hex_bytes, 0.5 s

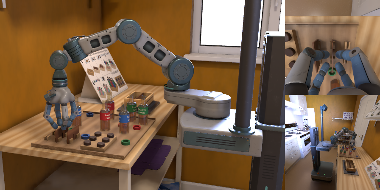R -319 462 1327, 0 100 0, -48 0 88, 30, tips 0 -25 157, 25 0 157, 0 25 157, -25 0 157. Base. Camera 1331, 0 25 97, 100 -1 0

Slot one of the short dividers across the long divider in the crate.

8047FE899800800800D8980082A7FF7CE8008018007CE7FF835800800800800800
